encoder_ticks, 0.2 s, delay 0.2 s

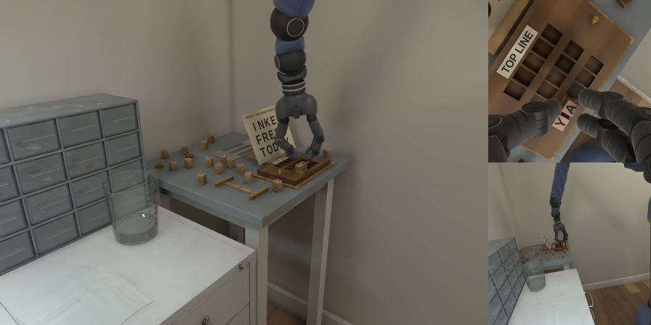R joints 10 128 -98 108 -15 16 -70, -52 -914 69, -19 -2 -98, -86 49 16, 17, tips 0 -20 176, 15 19 178, -15 19 178. Torso joints 677. Base. Camera 445 -89 409, -34 -87 -36, -93 37 -1
2162,3501,931,3281,1880,2227,1249,17,0,-20,176,15,19,178,-15,19,178,677,0,0,2048

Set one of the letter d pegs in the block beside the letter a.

2129,3537,960,3347,1940,2176,1033,17,0,-21,176,15,19,178,-15,19,178,677,0,0,2048
